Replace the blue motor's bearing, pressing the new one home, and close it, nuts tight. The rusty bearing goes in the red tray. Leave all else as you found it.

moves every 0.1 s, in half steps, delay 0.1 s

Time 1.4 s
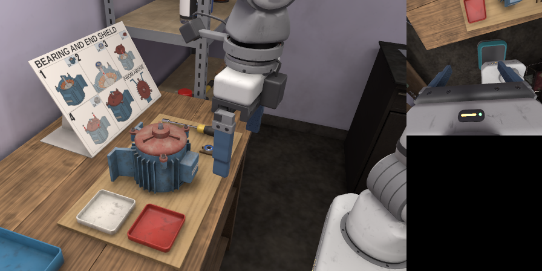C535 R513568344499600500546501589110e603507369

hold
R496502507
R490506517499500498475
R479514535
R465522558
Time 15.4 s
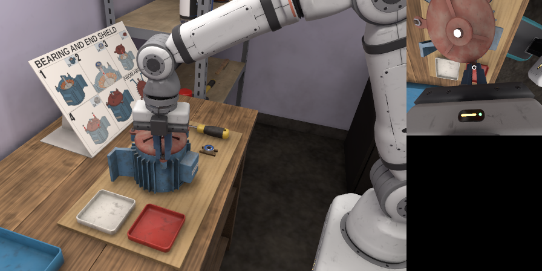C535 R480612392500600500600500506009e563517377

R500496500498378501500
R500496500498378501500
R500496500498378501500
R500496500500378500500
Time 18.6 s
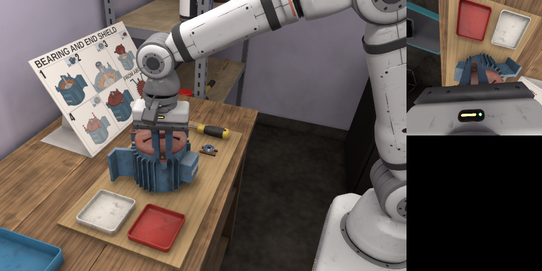C535 R480612392500600500401500514014e563517377

R500500500502622499500
R500500500502622499500
R500500500502622499500
R500498500501622502500
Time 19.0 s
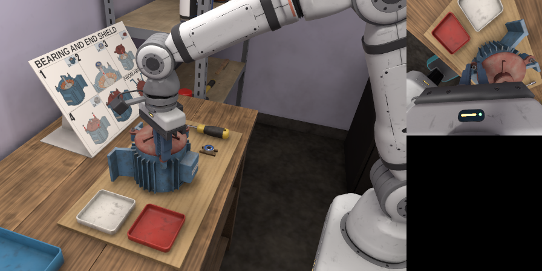C535 R480612392500600500448500585014e563517377

R500500500501622502500
R502498499500622500500
R500500500502622499500
R500500500502622499500
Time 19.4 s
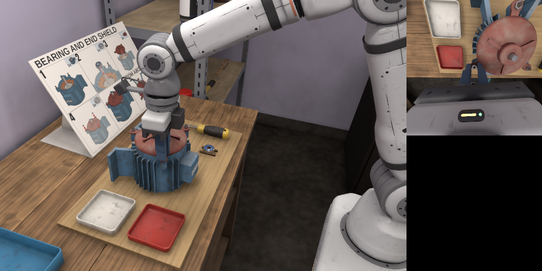C535 R480612392500600500532500595014e563516377

R500500500500622500500
R500498500500622500500
R500498500500622500500
R500500500502622499500
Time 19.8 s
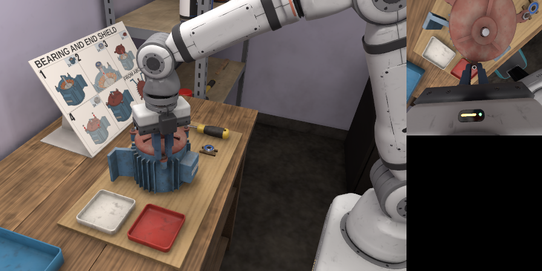C535 R480612392500600500594500535014e563517377

R500500500502622499500
R500500500502622499500
R502500499500616500500
R502500499500586500500
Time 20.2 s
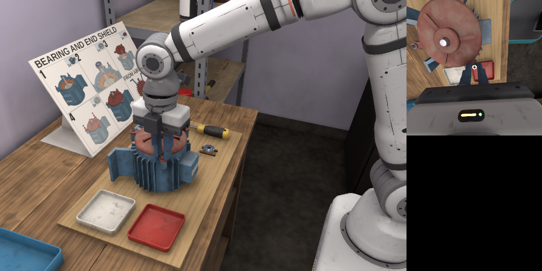C535 R480612392500600500587500451014e563517377

R500500500500552500486
R500498500502524499500
R500500500500510500500
hold
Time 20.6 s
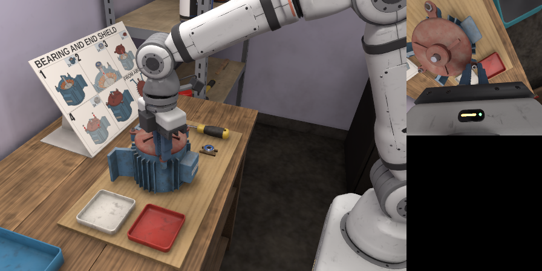C535 R480612392501600500565500424011e563517377

R500500500
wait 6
R500502500
hold
hold
R500502500500470500500
R500502500500438500500
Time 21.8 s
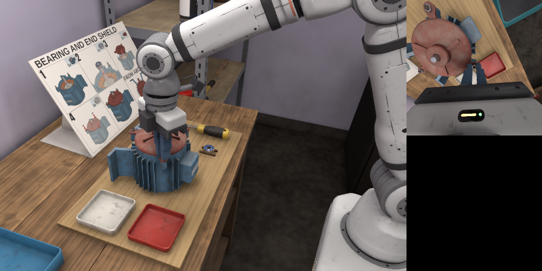C535 R480612392500600500565500424009e563517377

R500502500500408500500
R500502500500390500500
R500502500498380501500
R500502500498376501500
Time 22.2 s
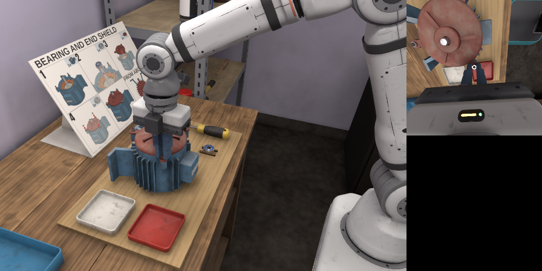C535 R480612392500600500596500473009e563517377

R500502500498376501500
R500502500498376501500
R500502500498378501500
R500502500500378500500
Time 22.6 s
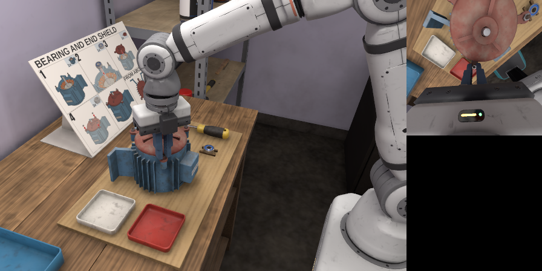C535 R480612392500600500582500557009e563516377

R500502500500376500500
R500502500500376500500
R500502500498376501500
R500502500498376501500
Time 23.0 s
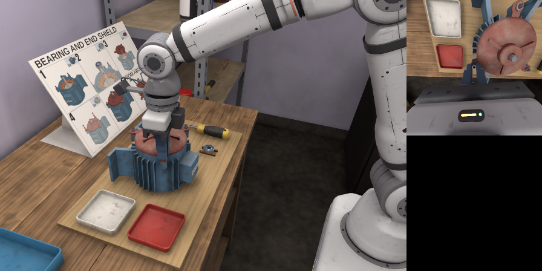C535 R480612392500600500509500600009e563516377

R500502500500378500500
R500502500500378500500
R500502500500376500500
R500502500500376500500
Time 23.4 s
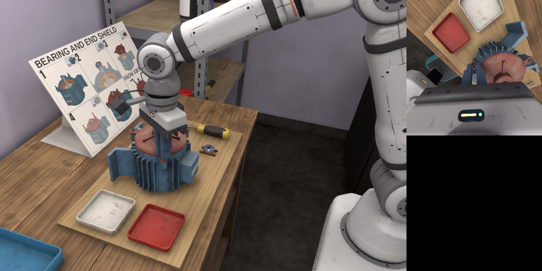C535 R480612392500600500429500570009e563516377

R500502500498376499500
R500502500498376499500
R500502500498378501500
R500502500500378500500
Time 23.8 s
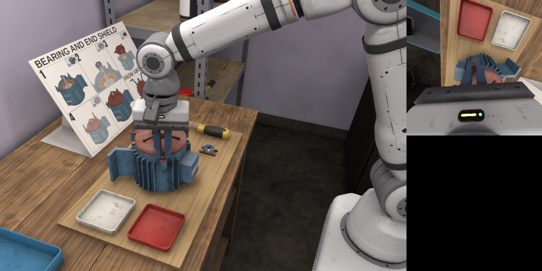C535 R480612392500600500401500489009e563517377

R500502500500376500500
R500502500498382501500
R500502500498412501500
R500502500500444500510
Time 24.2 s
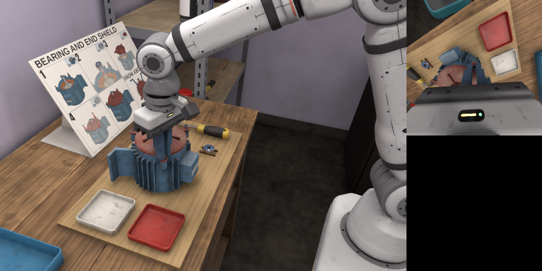C535 R480612392500600500444500417009e563517377

R500502500500474500505
R500502500500490500500
hold
R502500499500504500500
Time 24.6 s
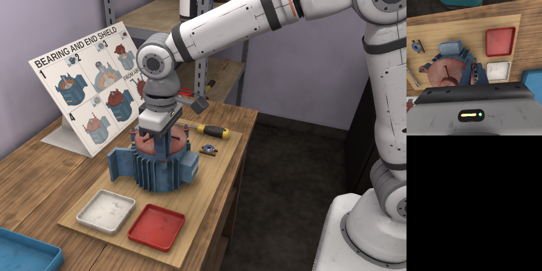C535 R480612392500600500466500406014e563517377

R500500500500530500500
R500498500500560500500
R500498500500590500500
R500500500502610499500
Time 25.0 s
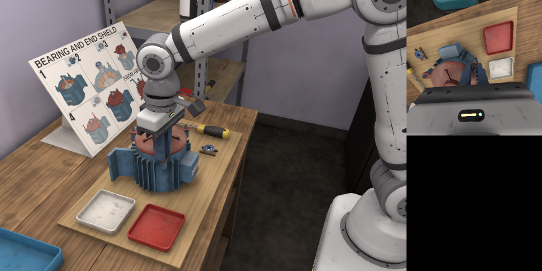C535 R480612392500600500448500415014e563517377

R500500500502620499500
R500500500502622499500
R502500499502622499500
R500500500502622499500
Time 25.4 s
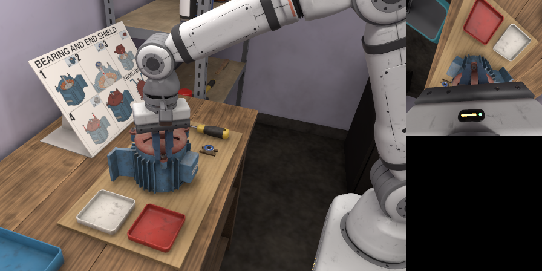C535 R480612392500600500402500481014e563517377

R500500500502622499500
R500498500501622502500
R500500500501622502500
R500500500502622499500
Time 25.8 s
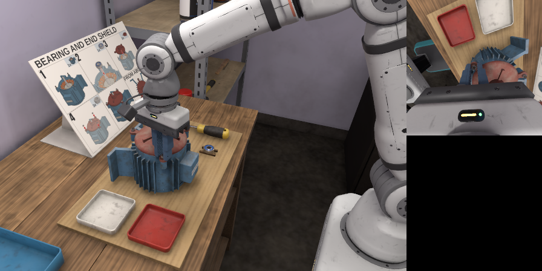C535 R480612392500600500423500564014e563517377

R500500500501622498500
R500498500500622500500
R502498499500622500500
R502500499502622499500
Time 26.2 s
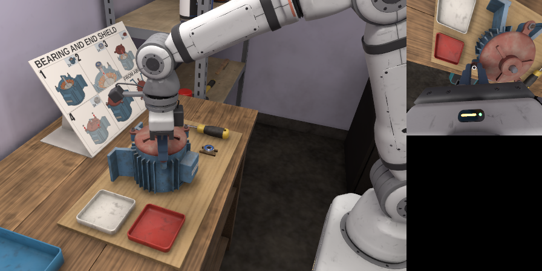C535 R480612392500600500511500599014e563516377

R500500500502622499500
R500500500502622499500
R500500500500622500500
R500500500500622500500
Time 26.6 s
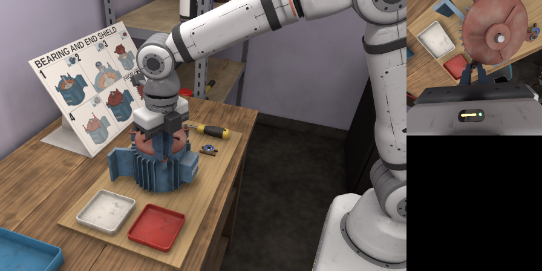C535 R480612392500600500577500564014e563517377

R500500500502622499500
R500500500502622499500
R500500500502622501500
R500500500502616501500
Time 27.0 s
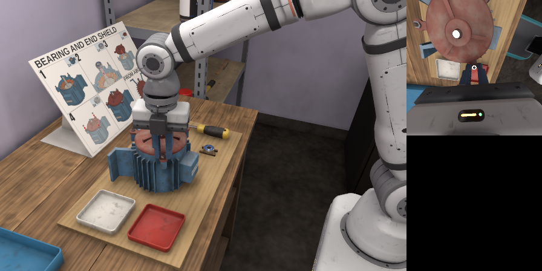C535 R480612392501600500598499481014e563517377

R500498500500586500500
R500500500500552500486
R500500500500526500500
hold
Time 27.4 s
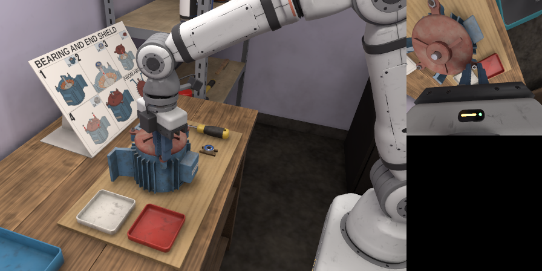C535 R480612392500600500568500427014e563517377

hold
hold
hold
hold
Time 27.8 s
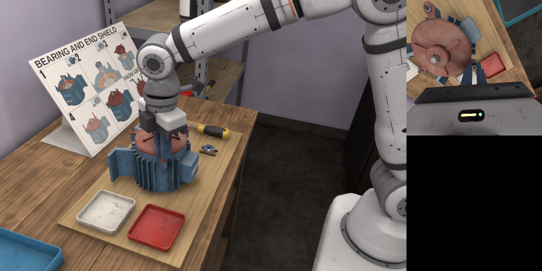C535 R480612392500600500565500424009e563517377

R500498500500470500500
R500498500500438500500
R500498500498408501500
R500498500498390501500
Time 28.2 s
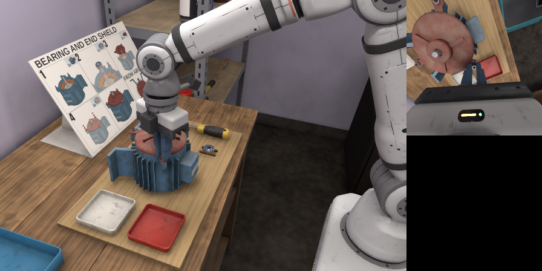C535 R480612392500600500579500439009e563517377

R500498500498382501500
R500498500498380501500
R500498500498378501500
R500498500500378500500
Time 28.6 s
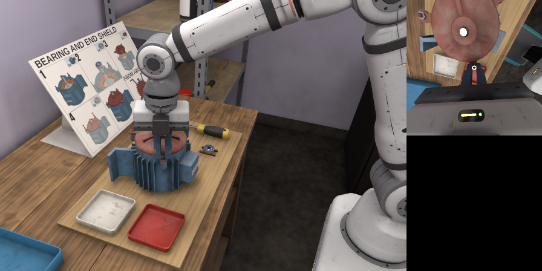C535 R480612392500600500599500517009e563517377

R500498500500378500500
R500498500498378501500
R500498500498378501500
R500498500500378500500
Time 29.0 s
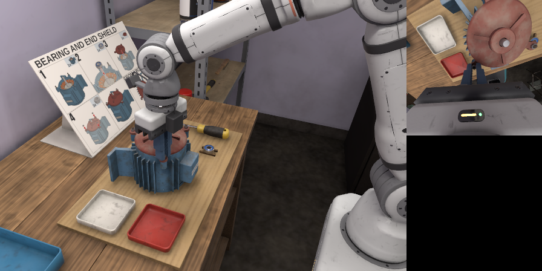C535 R480612392500600500550500587009e563517377

R500498500500378500500
R500498500500378500500
R500498500498378501500
R500498500498378501500
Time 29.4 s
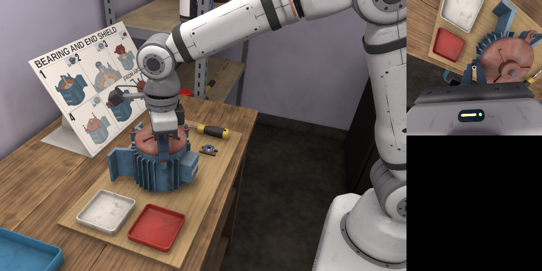C535 R480612392500600500465500594009e563517377

R500498500500378500500
R500498500500378500500
R500498500498378501500
R500498500498378501500
